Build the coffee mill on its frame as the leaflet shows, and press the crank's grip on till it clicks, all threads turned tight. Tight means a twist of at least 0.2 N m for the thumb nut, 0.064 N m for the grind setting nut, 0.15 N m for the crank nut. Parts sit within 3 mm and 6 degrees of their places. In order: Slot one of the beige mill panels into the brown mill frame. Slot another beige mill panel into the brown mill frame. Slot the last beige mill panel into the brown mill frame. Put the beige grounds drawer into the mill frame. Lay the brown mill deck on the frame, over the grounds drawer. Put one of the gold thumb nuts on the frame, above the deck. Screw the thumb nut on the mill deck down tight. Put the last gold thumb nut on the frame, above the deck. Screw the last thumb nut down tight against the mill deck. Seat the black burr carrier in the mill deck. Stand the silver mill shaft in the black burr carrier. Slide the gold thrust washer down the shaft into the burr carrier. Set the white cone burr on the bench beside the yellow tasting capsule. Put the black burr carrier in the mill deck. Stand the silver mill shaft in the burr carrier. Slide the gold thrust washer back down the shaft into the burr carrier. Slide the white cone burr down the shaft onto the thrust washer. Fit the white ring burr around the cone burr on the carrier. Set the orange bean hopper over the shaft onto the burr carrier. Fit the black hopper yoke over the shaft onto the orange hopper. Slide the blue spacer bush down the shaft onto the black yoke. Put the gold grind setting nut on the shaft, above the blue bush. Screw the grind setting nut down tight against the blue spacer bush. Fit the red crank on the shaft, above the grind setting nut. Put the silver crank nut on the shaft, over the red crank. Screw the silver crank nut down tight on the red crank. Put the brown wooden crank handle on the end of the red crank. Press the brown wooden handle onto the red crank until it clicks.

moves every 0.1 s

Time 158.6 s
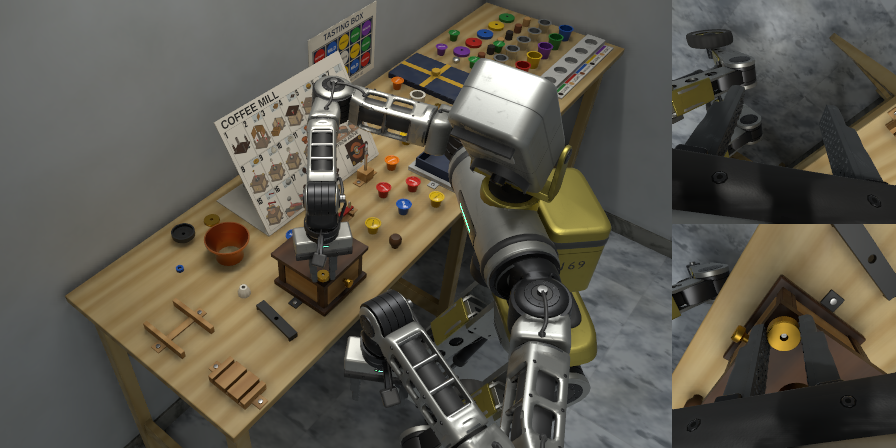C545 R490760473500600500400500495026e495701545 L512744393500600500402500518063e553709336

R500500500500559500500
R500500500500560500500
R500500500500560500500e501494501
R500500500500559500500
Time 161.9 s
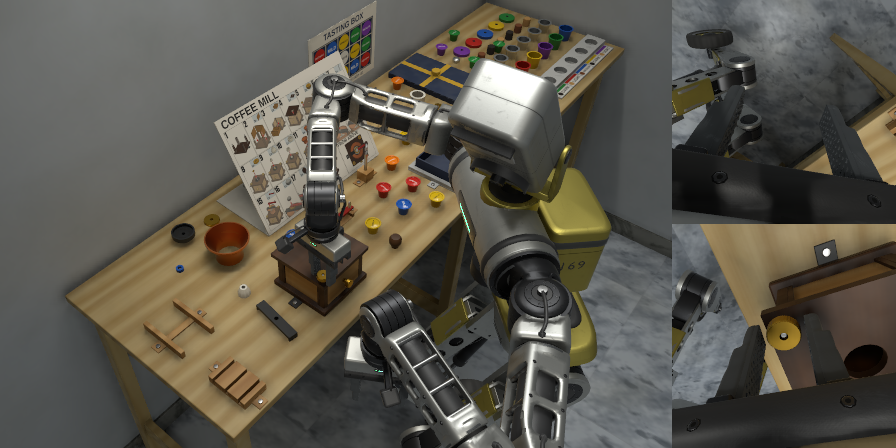C545 R490760473500600500422500563034e495700545 L512744393500600500402500518063e553709336

R500500500500440500500
R500500500500441500500
R500500500500441500500
R499500500500441500500
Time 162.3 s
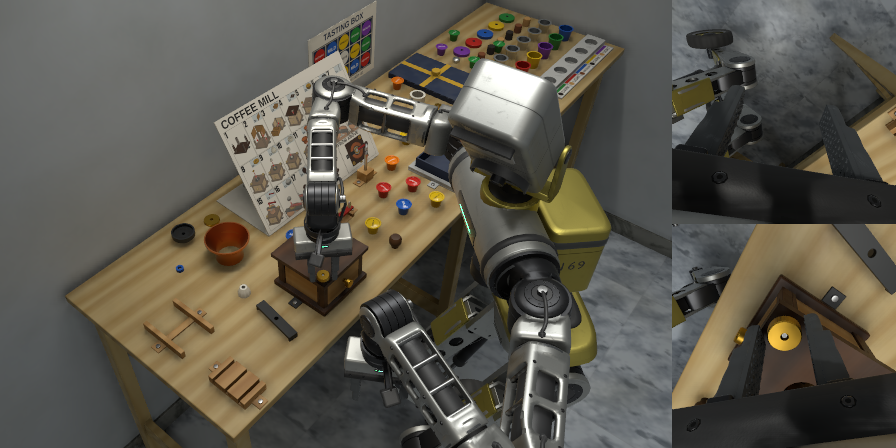C545 R490760473500600500402500478034e495701545 L512744393500600500402500518063e553709336

R500500500500441500500e500500500
R500500500500440499500
R500500500500440499500
R500501500500441500500
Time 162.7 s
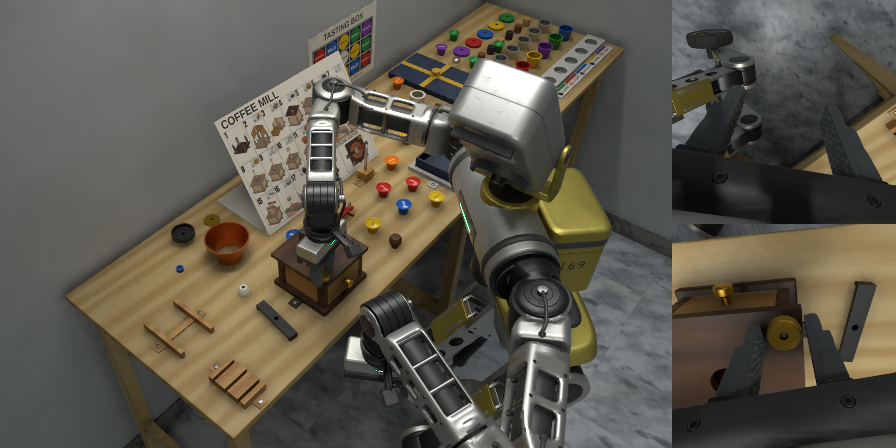C545 R489760473500600500456501410034e495702545 L512744393500600500402500518063e553709336

R500500500500441500500
R500500500500441500500e500499500
R500500500500441500500
R500500500500440500500
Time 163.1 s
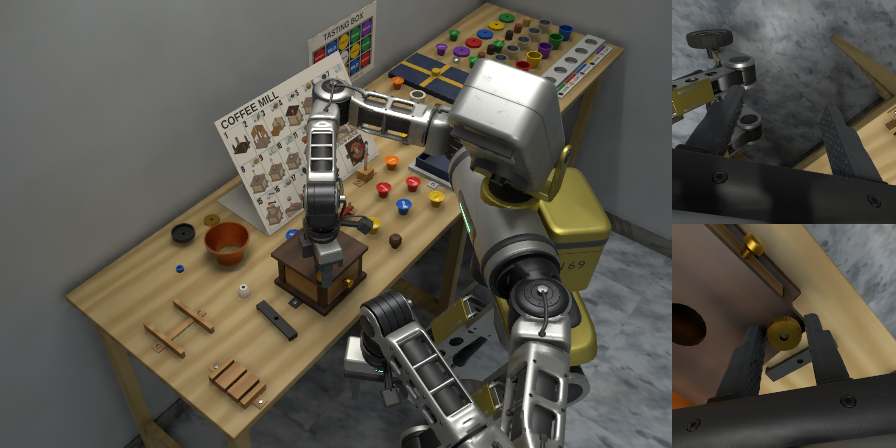C545 R490761473500600500542500409034e495702545 L512744393500600500402500518063e553708336

R500500500500440500500
R500500500500441500500
R500500500500454500466
R500500500500478500500
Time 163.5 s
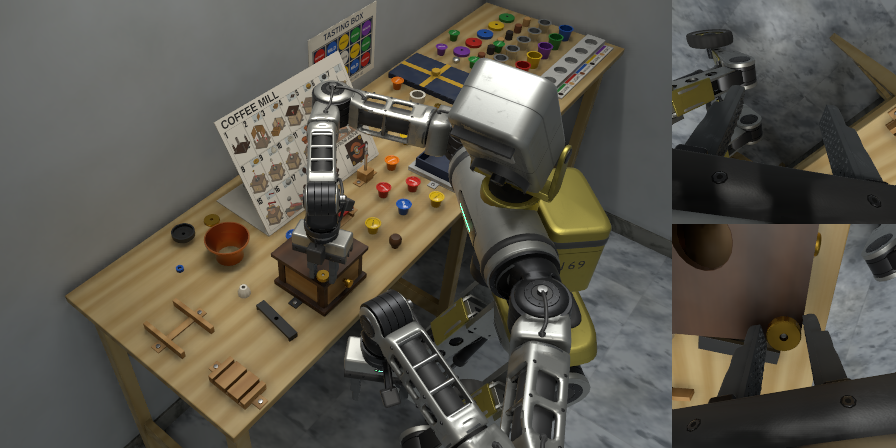C545 R490761473500600500595500469026e495704545 L512744393500600500402500518063e553708336

hold
hold
R500500500500513500500
R500500500500537500500e500497499
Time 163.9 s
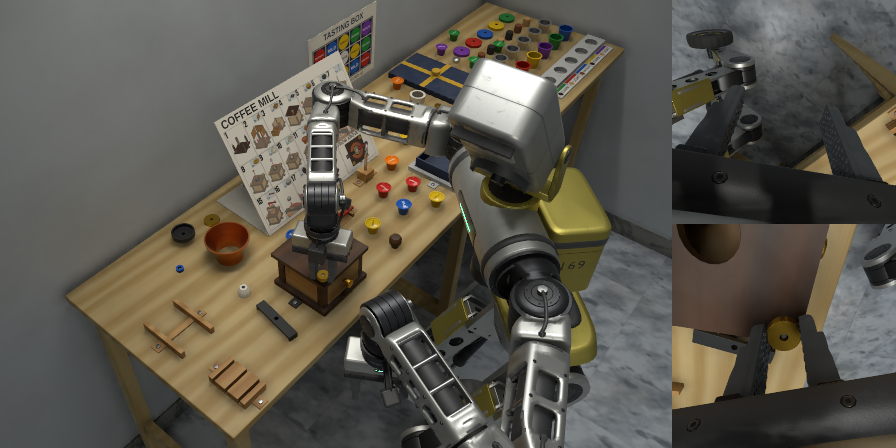C545 R490761473500600500594500466026e495704545 L512744393500600500402500518063e553708336

R500500500500554500500
R500500500500559500500
R500500500500559500500e500497499
R500500500500559500500
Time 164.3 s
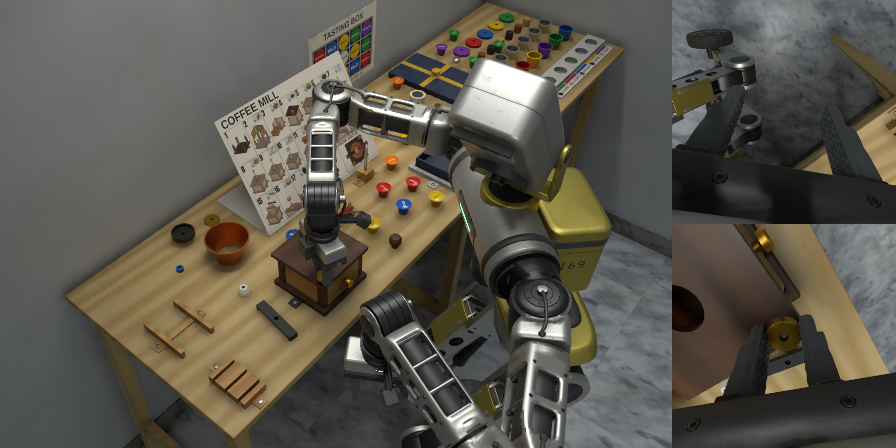C545 R490761473500600500537500407026e495702545 L512744393500600500402500518063e553708336

R500500500500559500500
R500500500500560500500
R500500500500560500500e500497499
R500500500500559500500
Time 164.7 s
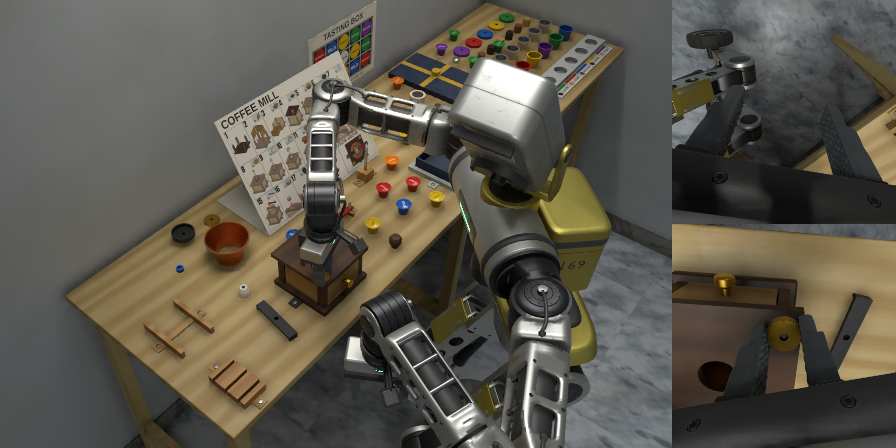C545 R490761473500600500451500413026e495702545 L512744393500600500402500518063e553708336

R500500500500559500500
R500500500500560500500e501495501
R500500500500560500500
R500500500500559500500
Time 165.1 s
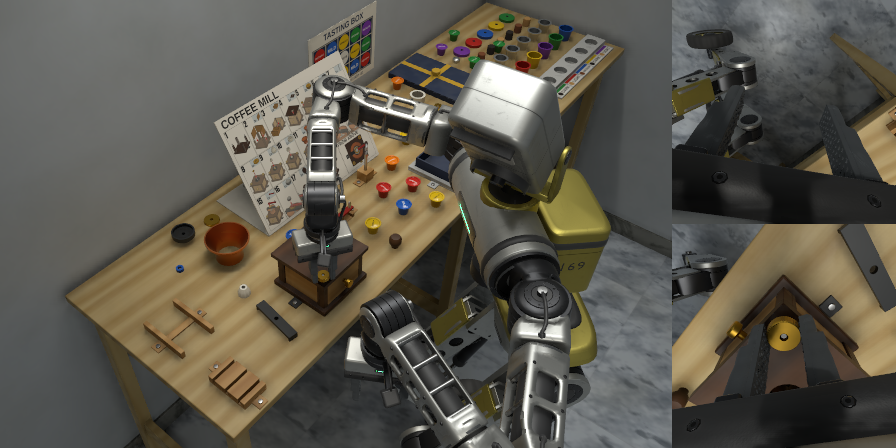C545 R490761473500600500401500484026e496700545 L513744393500600500402500518063e553709336

R500500500500559500500
R500500500500560500500
R500500500500560500500
R500500500500559500500e500495499
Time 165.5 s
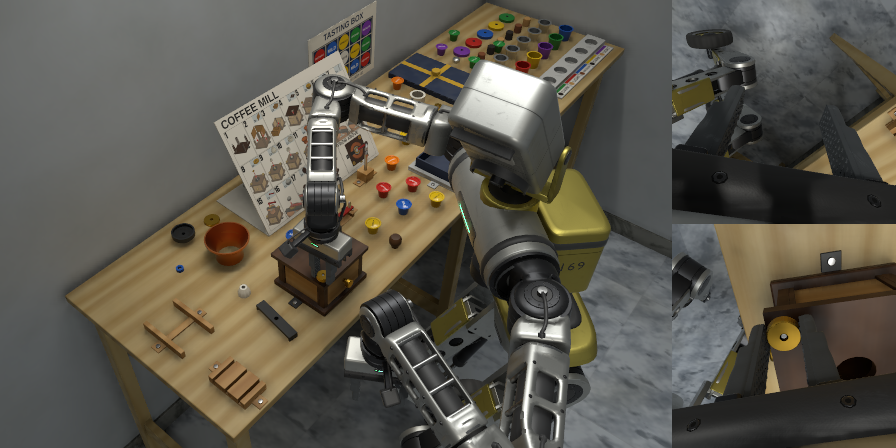C545 R490761473500600500426500567026e496700545 L512744393500600500402500518063e553709336

R500500500500559500500
R500500500500560500500
R500500500500560500500
R500500500500559500500e501494500
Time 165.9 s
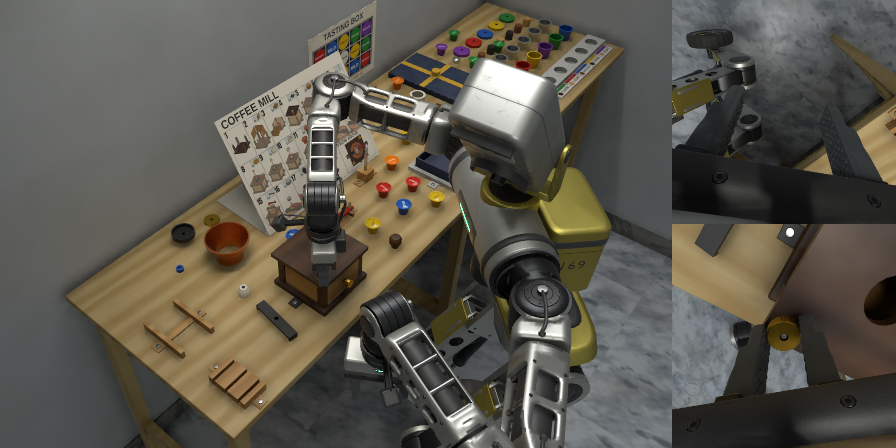C545 R490761473500600500506500600026e496698545 L512744393500600500402500518063e553708336

R500500500500559500500
R500500500500560500500
R500500500500560500500
R500500500500559500500
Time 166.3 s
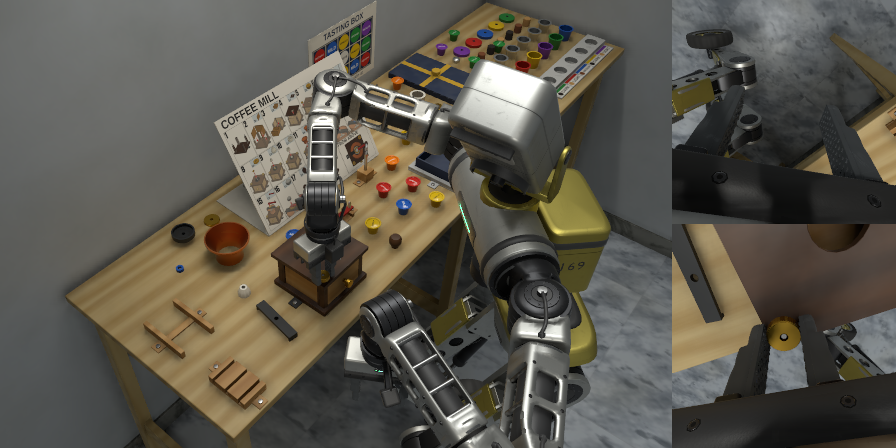C545 R490761473500600500582500558026e496696544 L512744393500600500402500518063e553709336

R500500500500546500500
R500500500500522500500
R500500500500506500500
hold
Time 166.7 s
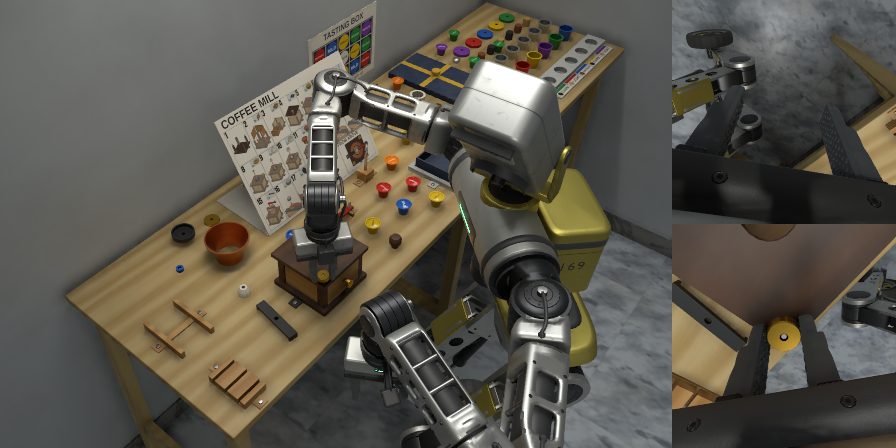C545 R490761473500600500598500519026e496696544 L512744393500600500402500518063e553709336

hold
R500500500500500500510
R500500500500500500508
hold
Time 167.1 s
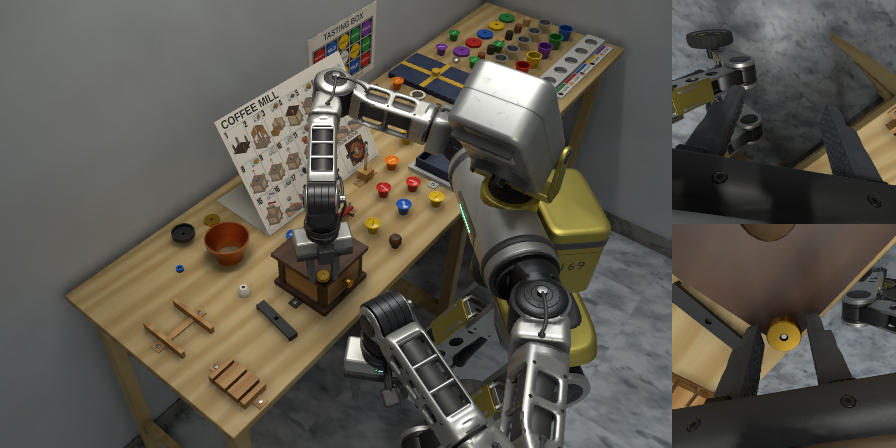C545 R490761473500600500598500519035e496696544 L512744393500600500402500518063e553709336

hold
R500500500500487500500
R500500500500464500500e500499500
R500500500500449500500
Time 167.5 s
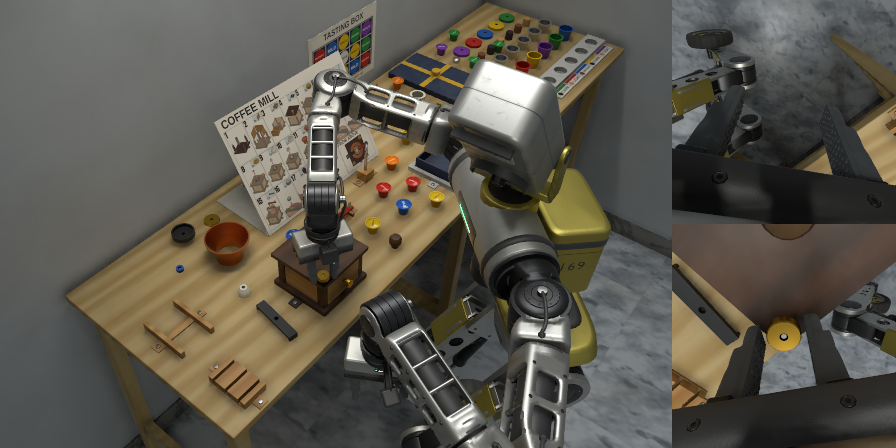C545 R490761473500600500590500543034e496696544 L512744393500600500402500518063e553709336

R500500500500445500500
R500500500500444500500
R500500500500444500500
R500500500500444500500
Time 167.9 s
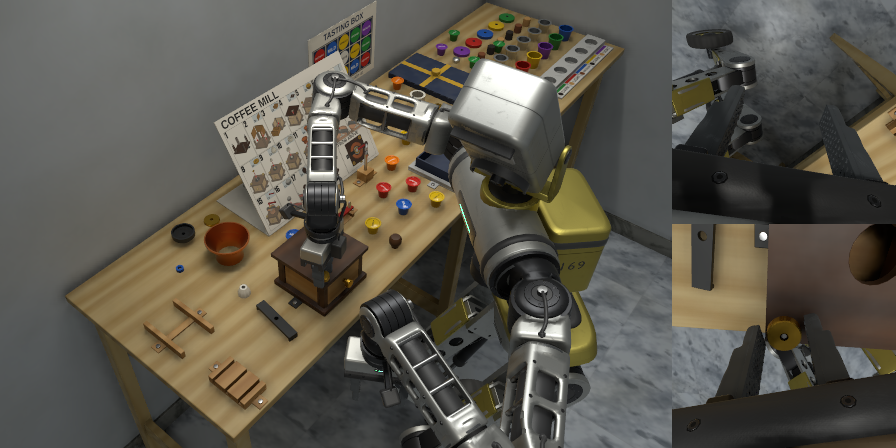C545 R490761473500600500529500596034e496698545 L512744393500600500402500518063e553709336

R500500500500444500500e500500500
R500500501500444500500
R500500500500444500500
R500500500500444500500
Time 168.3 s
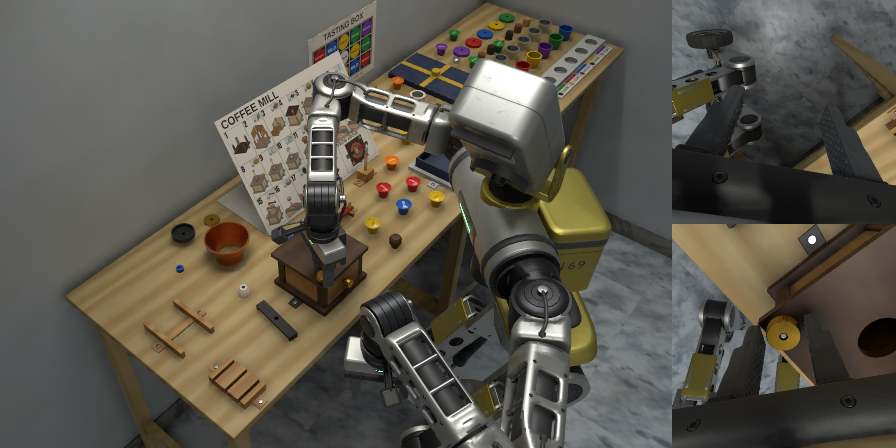C545 R490761473500600500447500585034e496699545 L512744393500600500402500518063e553709336

R500500500500444500500
R500500500500444500500
R500500500500444500500
R500500500500444500500e500500500
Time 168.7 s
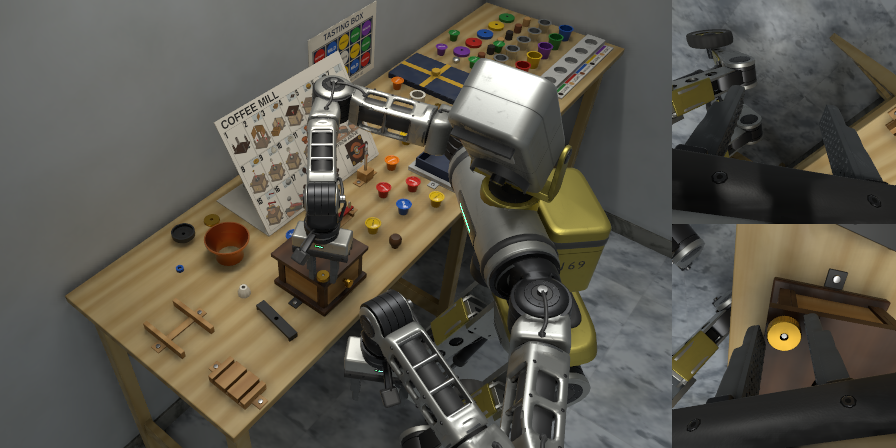C545 R490761473500600500401500517034e495701545 L512744393500600500402500518063e553709336

R500500500500444500500
R500500500500444500500
R500500500500444500500
R500500500500444500500
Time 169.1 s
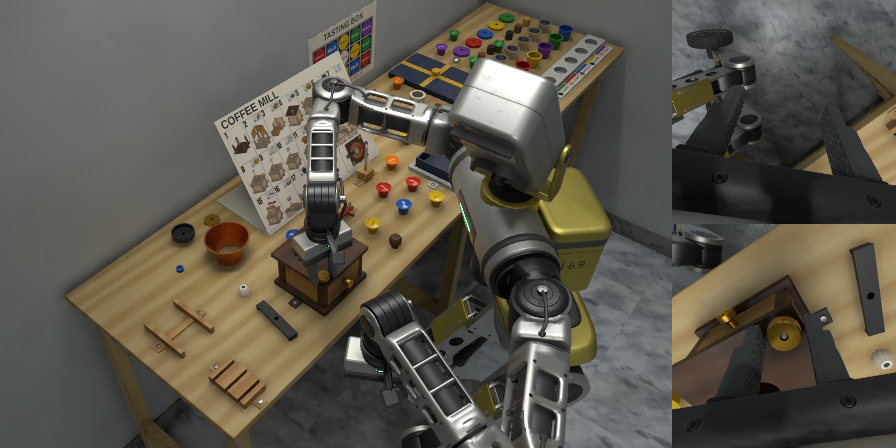C545 R490761473500600500422500438034e495701545 L512744393500600500402500518063e553708336

R500500500500444500500
R500500500500444500500e500500499
R500500500500444500500
R500500500500456500466
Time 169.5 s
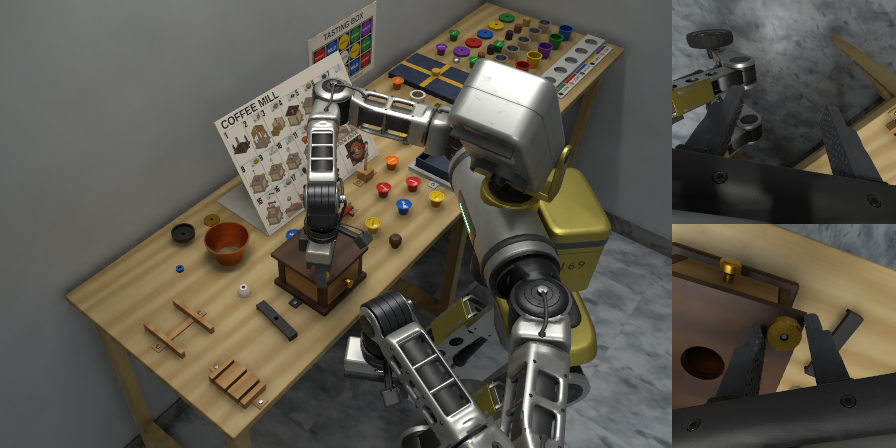C545 R490761473500600500495500400034e495702545 L512744393500600500402500518063e553709336

R500500500500479500500
hold
hold
R500500500500512500500
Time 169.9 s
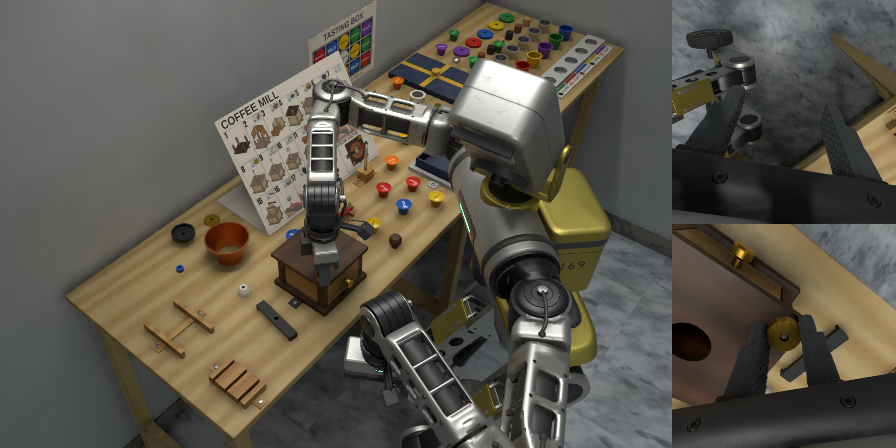C545 R490761473500600500514500401026e495702545 L512744393500600500402500518063e553709336

R500500500500534500500
R500500500500549500500e500496498
R500500500500554500500
R500500500500554500500
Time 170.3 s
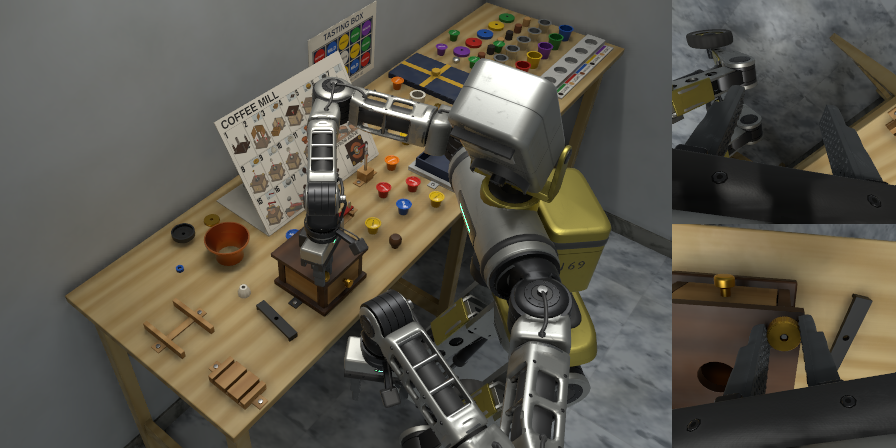C545 R490761473500600500452500412026e495701545 L512744393500600500402500518063e553709336

R500500500500554500500
R500500500500554500500
R500500501500555500500e500497499
R500500501500555500500
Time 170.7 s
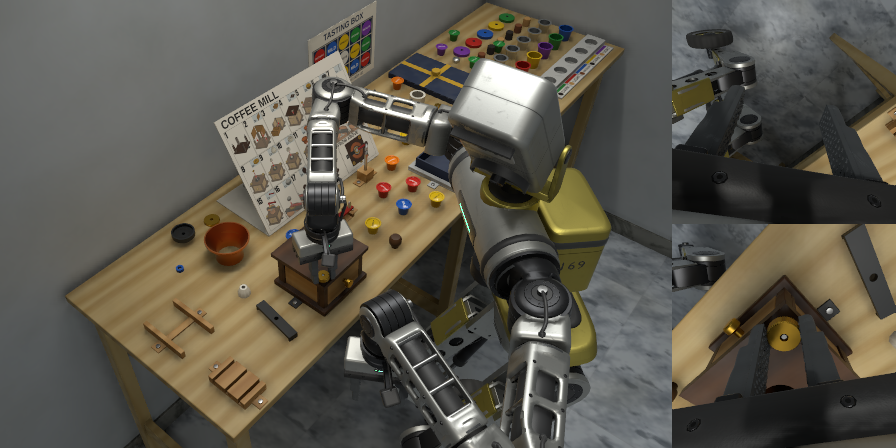C545 R490761473500600500403500475026e495701545 L512744393500600500402500518063e553708336

R500500501500554500500
R500500501500554500500e501495501
R500500501500555500500
R500500501500555500500
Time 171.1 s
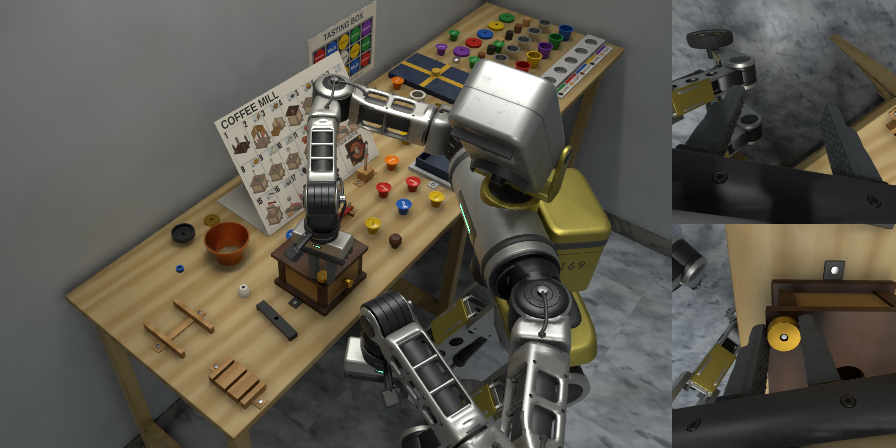C545 R489761473500600500416500554026e496699545 L512744393500600500402500518063e553709336

R500500501500554500500
R500500500500554499500
R500500500500555500500
R500500500500555500500e500495498
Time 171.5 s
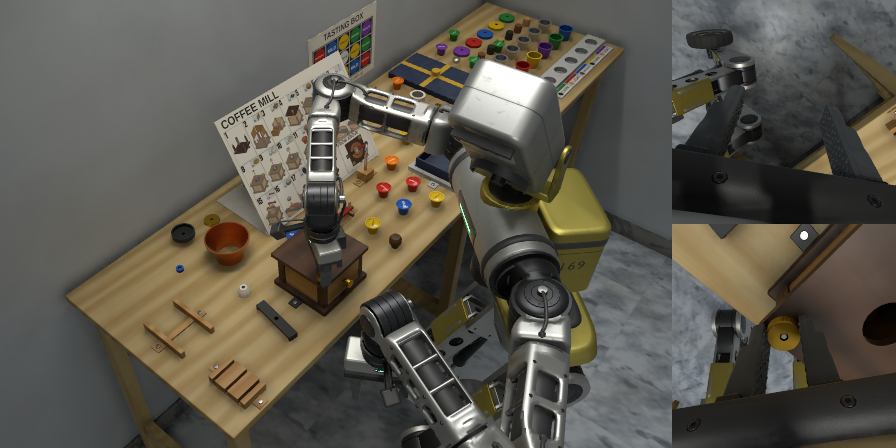C545 R490761473500600500481500598025e496699545 L512744393500600500402500518063e553709336

R500500500500556500500
R499500500500544500500
R500500500500522500500
R500500500
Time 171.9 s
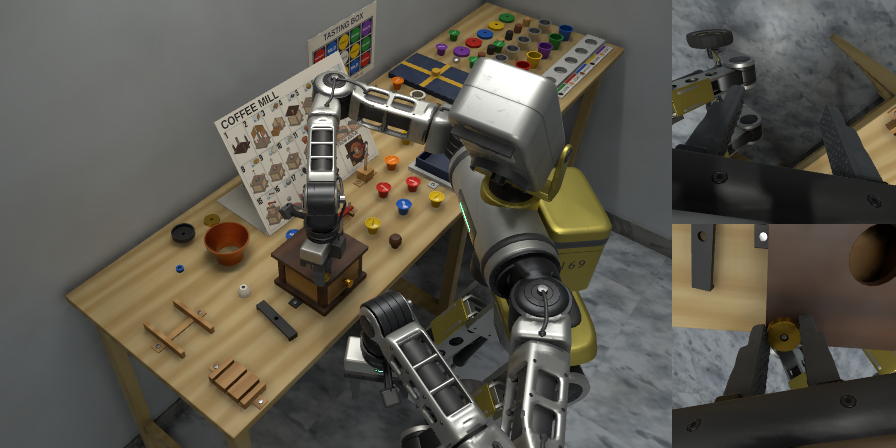C545 R489761473500600500540500592026e496698545 L512744393500600500402500518063e553708336

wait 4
R501500499
hold
hold
R501501499500511500500
R501501499500520500500
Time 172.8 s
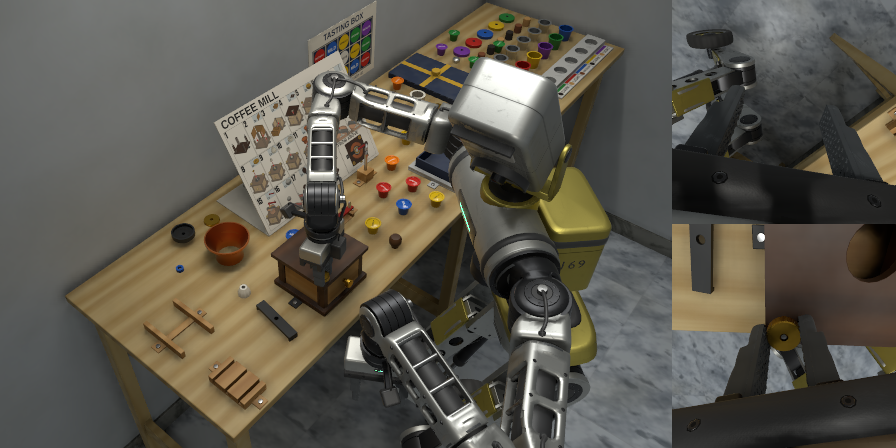C545 R490761473500600500545500589026e496698545 L512744393500600500402500518063e553708336

R501501500500516500500
R500500500
hold
hold
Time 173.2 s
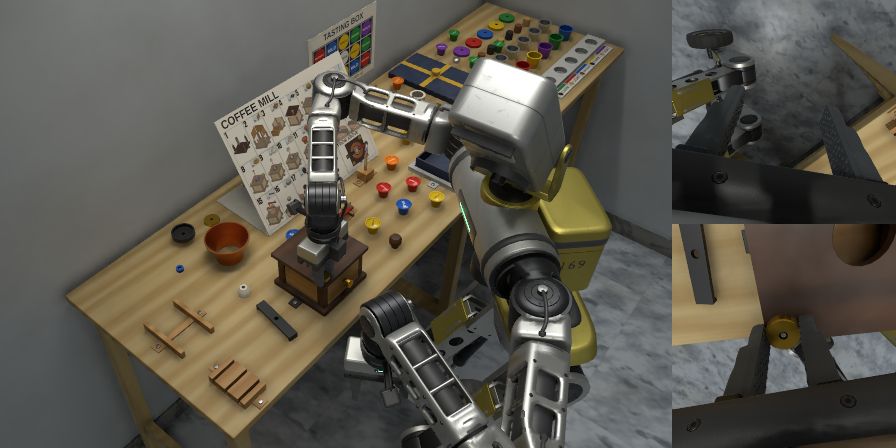C545 R490761473500600500557500582026e496698544 L512744393500600500402500518063e553708336

R500500500500518499500
R500500500500536499500e501494500
R500500500500542500500
R500500500501539500510
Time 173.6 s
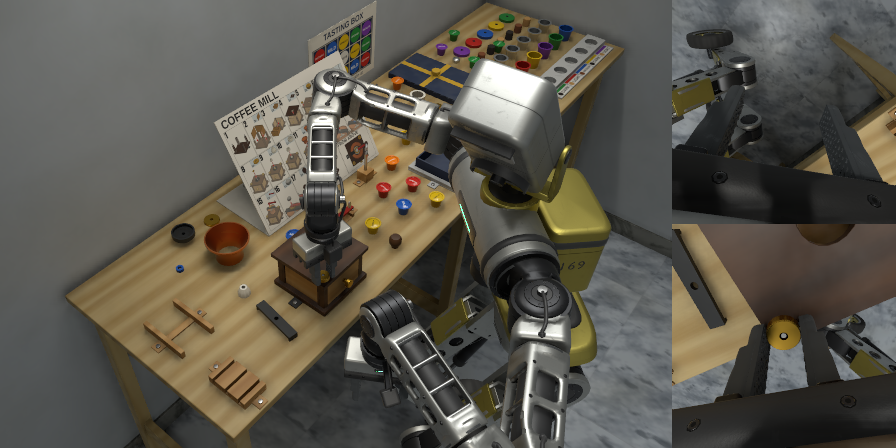C545 R490761473500600500585500553026e496696544 L512744393500600500402500518063e553709336

R500500500500525500509
R500500501500510500500
hold
hold
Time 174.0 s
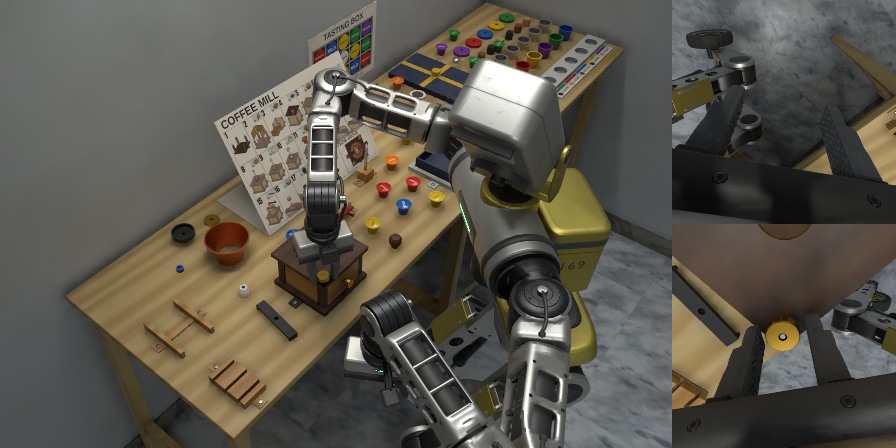C545 R490761473500600500595500532035e496696544 L512744393500600500402500518063e553709336

hold
R500493500
R499486500
R494484504501498500500
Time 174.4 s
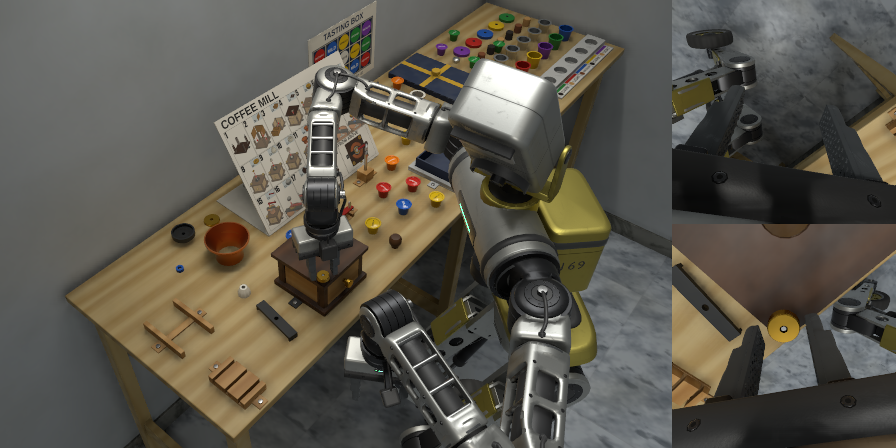C545 R489757473500600500594500533035e496694544 L512744393500600500402500518063e553709336

R486486511502495501500
R475492518503492501500
R465498525504490502533
R458503530506486503500
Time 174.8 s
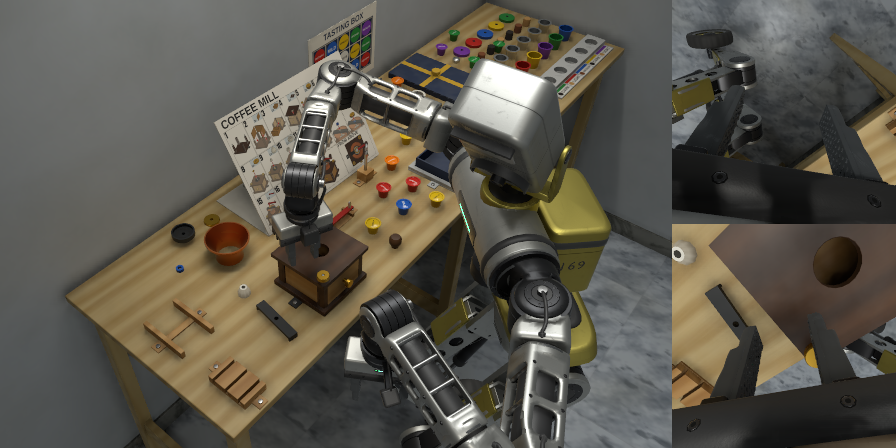C545 R477754482498600505589500545055e498693548 L512744393500600500402500518063e553709336

R453507534507483504500
R451509535507480506500
R450510535507478507500
R449510534507477508500
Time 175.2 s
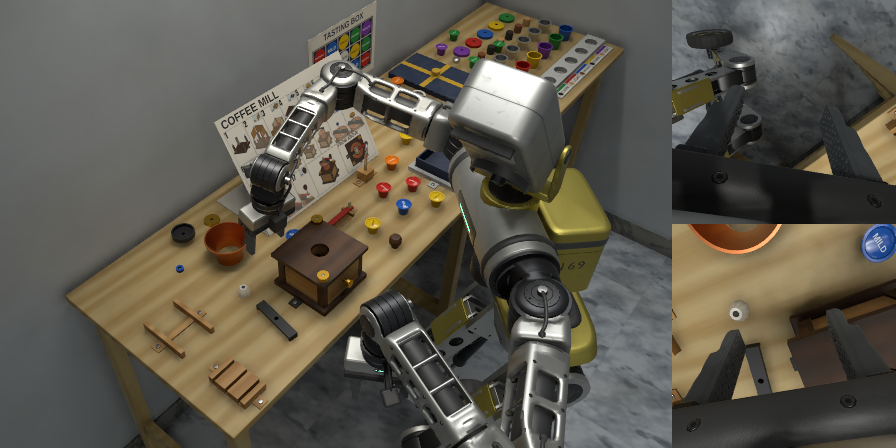C545 R456758498487598513571500570068e499696552 L512744393500600500402500518063e553709336

R449511534507477508500e503503507
R449512533507478509500
R449512532505478510500
R450513532504479509500
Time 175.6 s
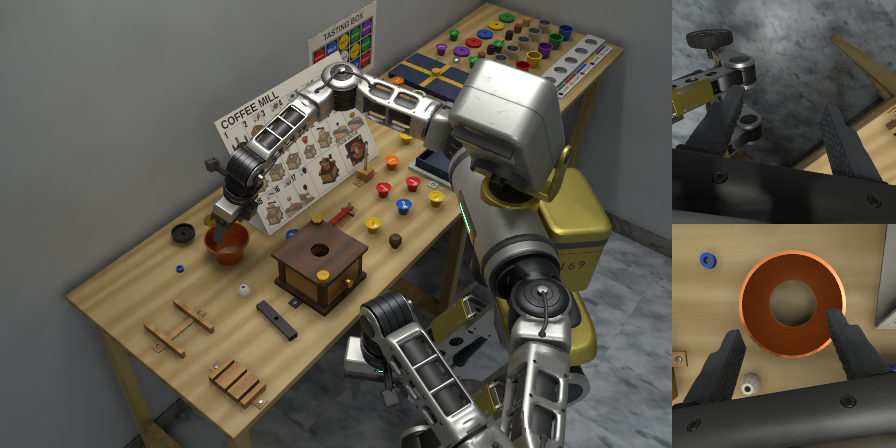C545 R434763513470594515545500589068e500699555 L512744393500600500402500518063e553708336

R450513531504480509500
R451514529503482508500
R455515527501485507500
R465514519501490506500
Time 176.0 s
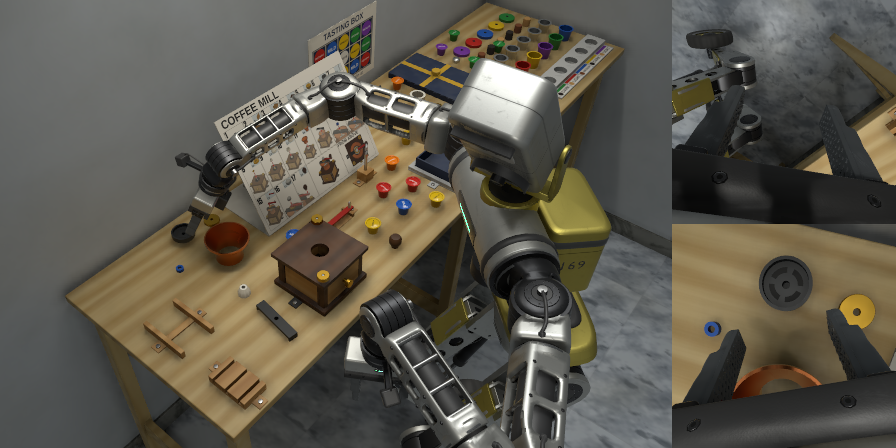C545 R414770526458590510522500598068e500705555 L512744393500600500402500518063e553709336

R477512511501494504500
R488506503500497502500
hold
R500500499
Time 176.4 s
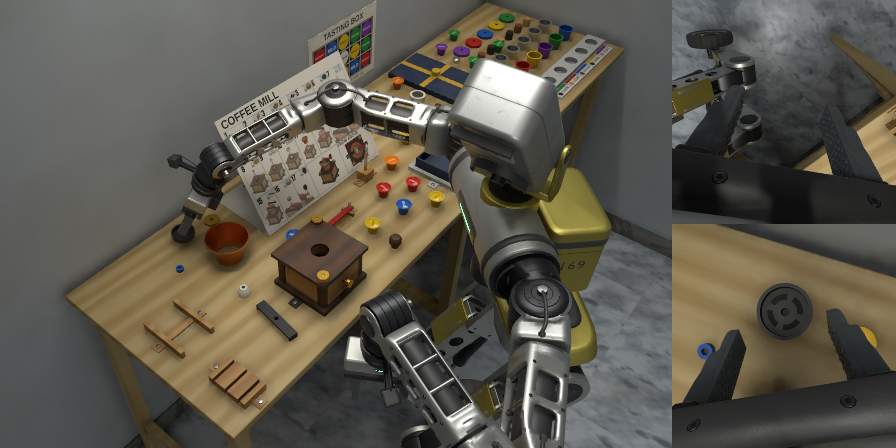C545 R410772528455589509518500598068e499708553 L512744393500600500402500518063e553708336

hold
R499502500
R496507500
R494514500
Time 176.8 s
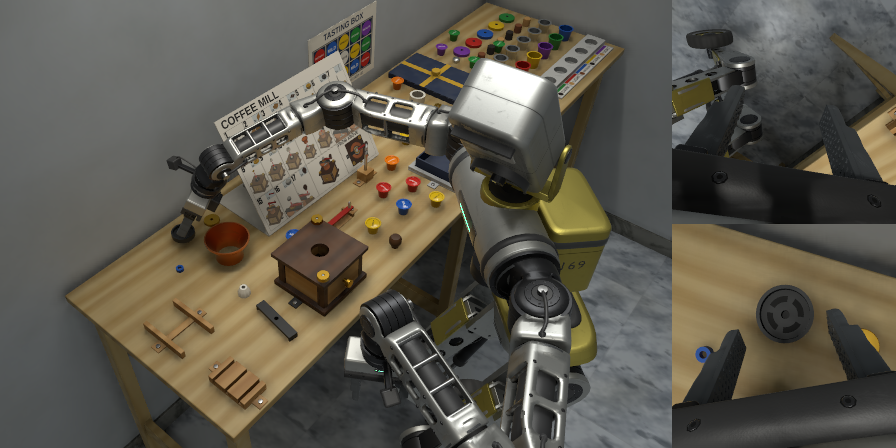C545 R409774528455589509518500598068e498709552 L512744393500600500402500518063e553709336

R492518501
R490519502
R492516501
R495511501
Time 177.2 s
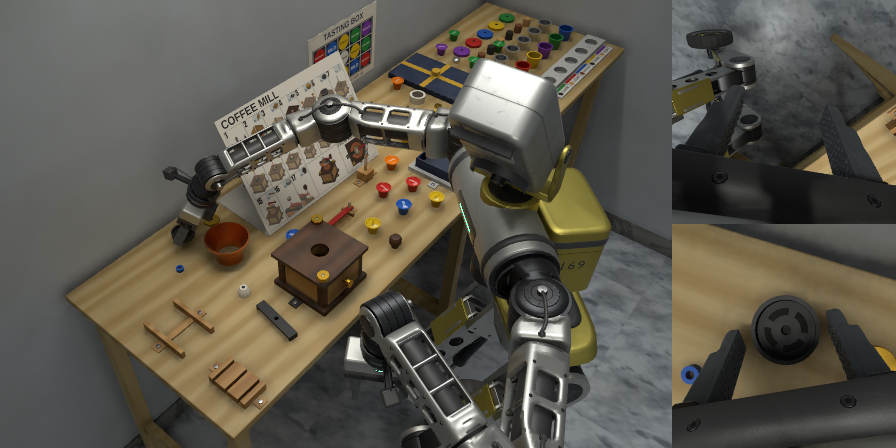C545 R406782529456589508518500598068e496714547 L512744393500600500402500518063e553709336

R497505501
hold
hold
R500499500500500500460
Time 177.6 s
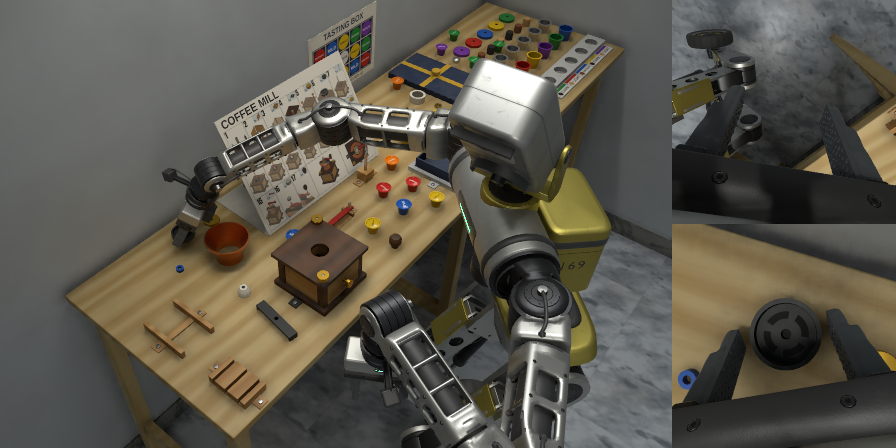C545 R405782529455589508518500598068e496715546 L512744393500600500402500518063e553709336

R500500500500500500460
R500500500500500500460
R500500500500500500490
R500500500499500500490
R500500500499500500490
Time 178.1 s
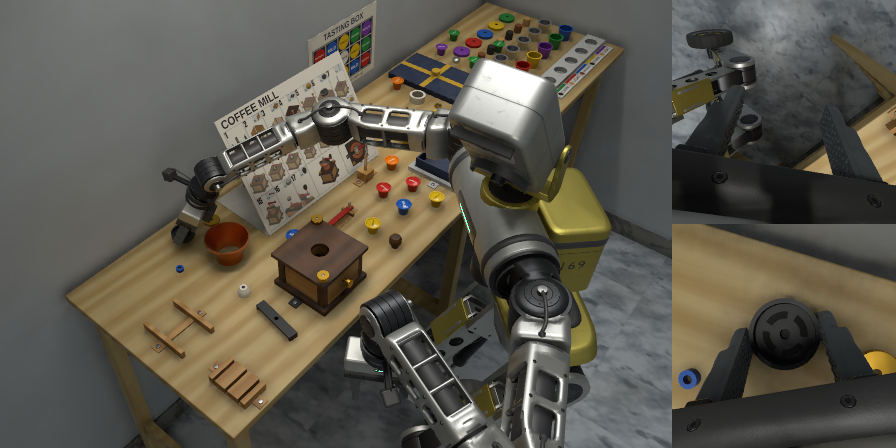C545 R405782529455589508518500598054e496715546 L512744393500600500402500518063e553709336

hold
hold
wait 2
R501491500
R503481499
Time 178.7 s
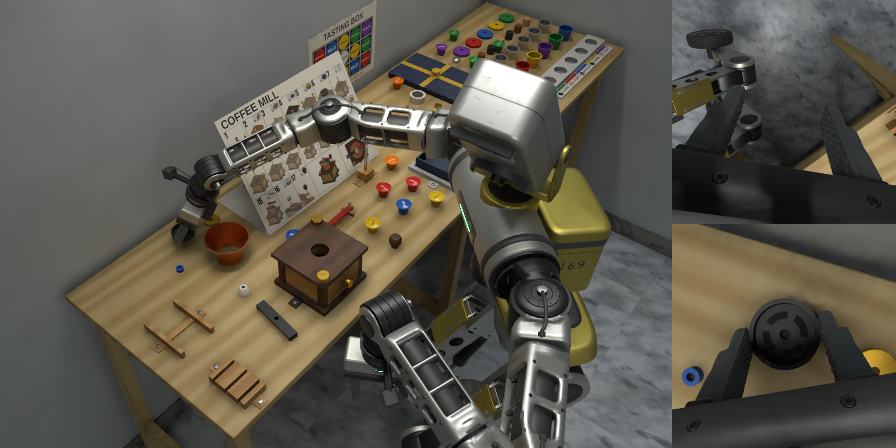C545 R405780529455589508518501598054e496714547 L512744393500600500402500518063e553709336

R510472496500502500500
R520468492500503500500
R532468487500504500500e511474523
R542471483500504500500e514474524
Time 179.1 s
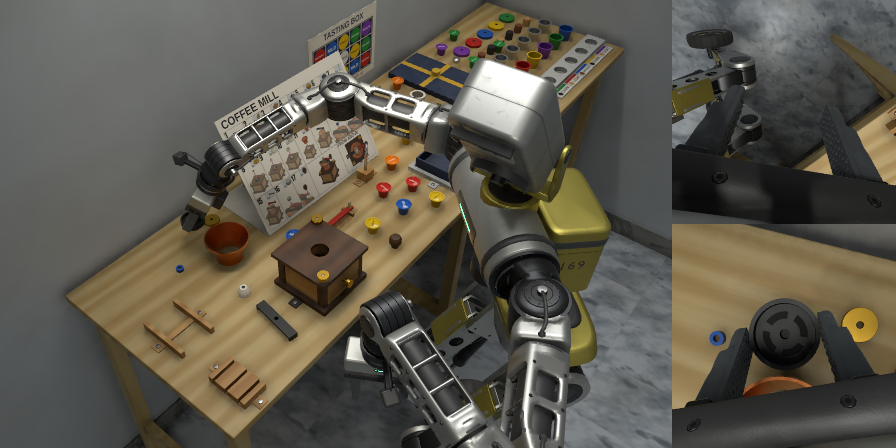C545 R416767524455589510523501597054e500705555 L512744393500600500402500518063e553709336

R548476481500505500500
R551480480500506499500
R553484479500507499500
R553486478500507499500
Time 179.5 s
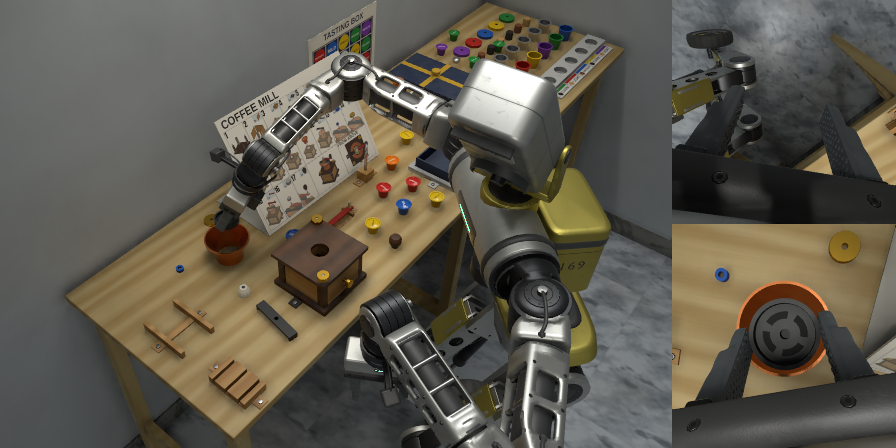C545 R438758515456589514532501595054e506698563 L512744393500600500402500518063e553709336

R553488478500507499500e504487502
R554489478500507499500
R555490478500507499500
R554491478500507500500
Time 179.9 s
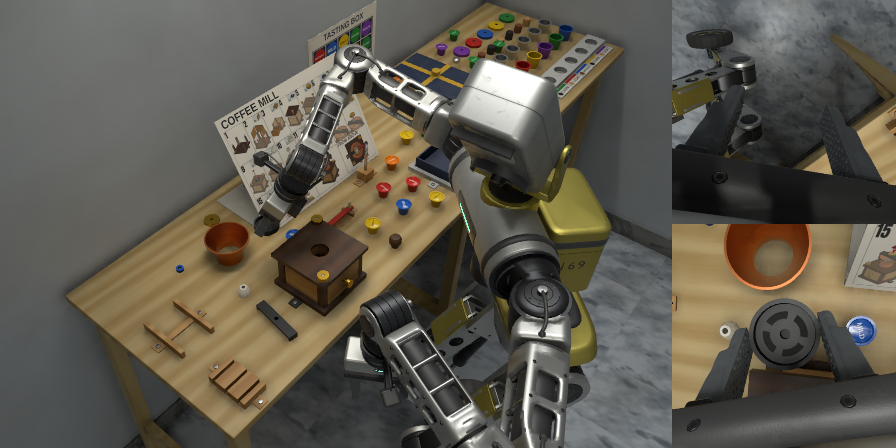C545 R461753505458589518541501591054e507693563 L512744393500600500402500518063e553709336

R554492477500507500500
R554493477500506499500e490489480
R552495478500505499500e489487476
R549498480501504499500
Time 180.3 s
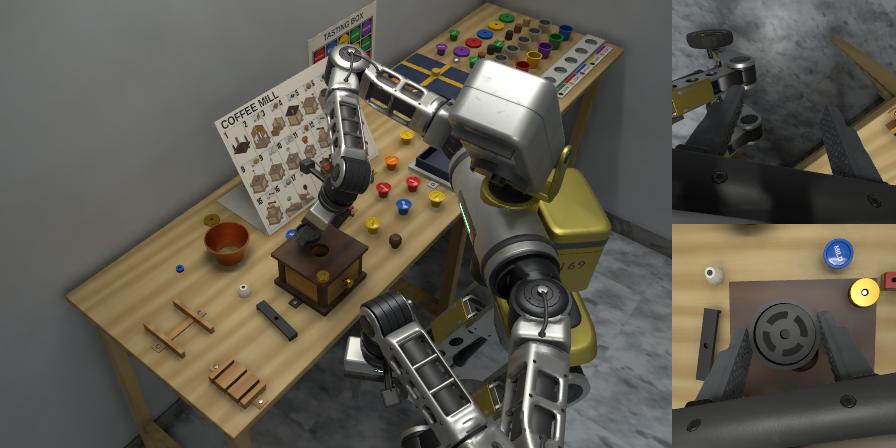C545 R484750495459589522549501587054e503688555 L512744393500600500402500518063e553709336

R537503485501503499500
R524506490500502499500
R512505495
hold
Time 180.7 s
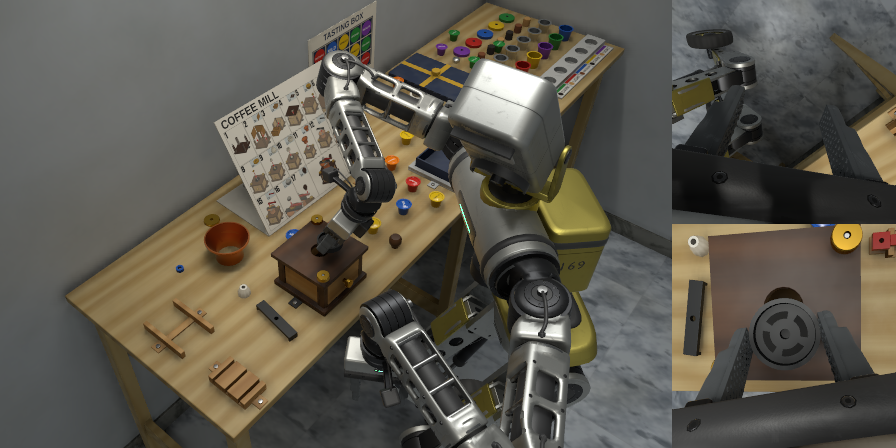C545 R493752492460589523551500586054e499688548 L512744393500600500402500518063e553709336

R501500499
hold
R499500500
R494501503
R490502506
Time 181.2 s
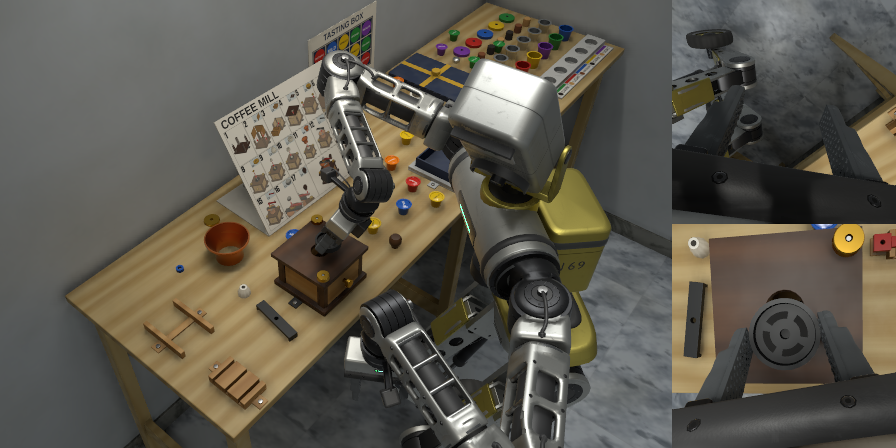C545 R491752492461589523551500586054e499688548 L512744393500600500402500518063e553709336

R488502507
R489503506
R493503504
R497504501
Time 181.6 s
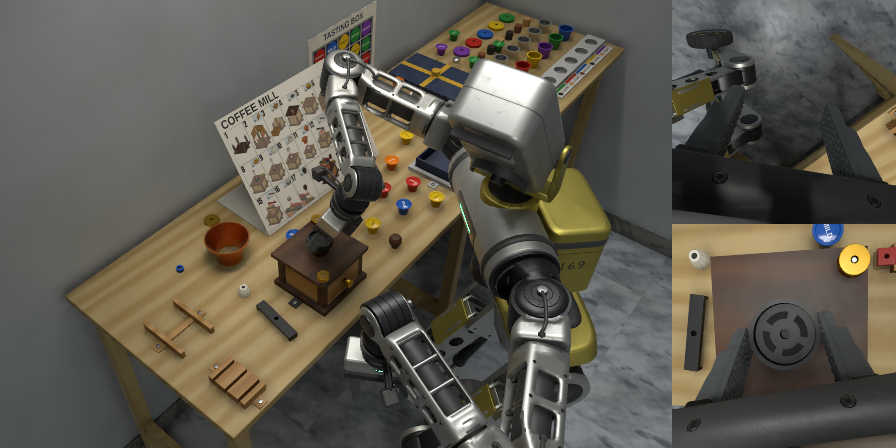C545 R487754495461589523551500586054e501690552 L512744393500600500402500518063e553709336

R499507500
R500510500
R501510500
R501509500
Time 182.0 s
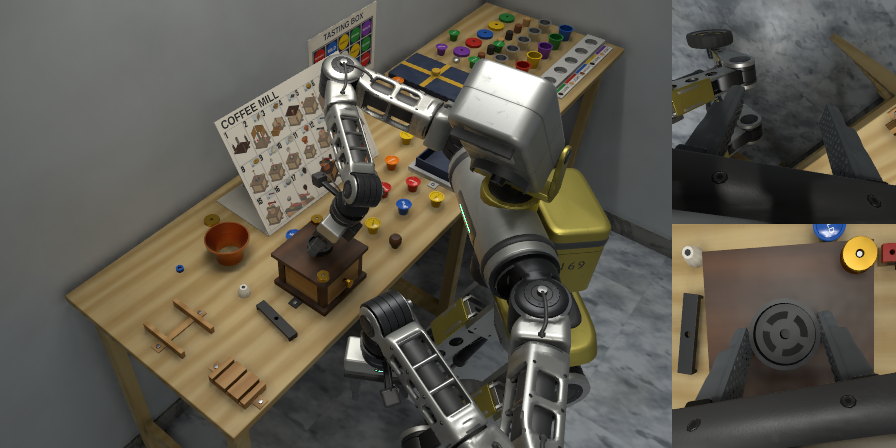C545 R487758495461589523551500586054e500692551 L512744393500600500402500518063e553709336

R500508500
R500508500
R500505500
hold
hold
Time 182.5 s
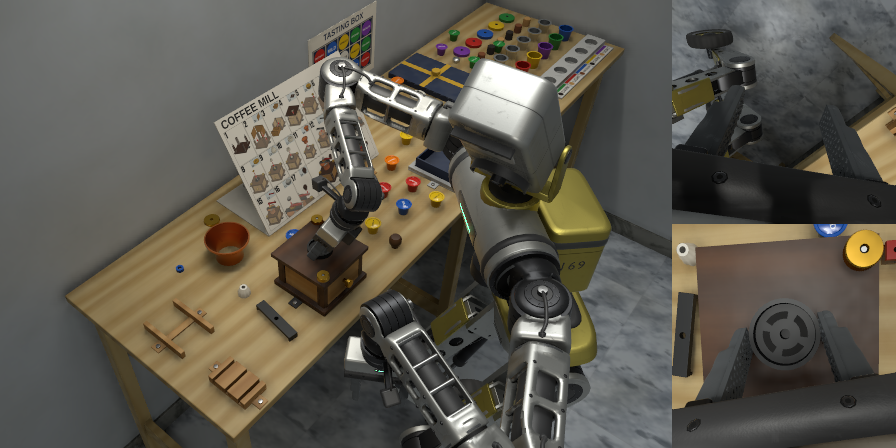C545 R487760495461589523551500586054e499694551 L512744393500600500402500518063e553709336

R500501500500500500510
R500501500500500500509
hold
hold
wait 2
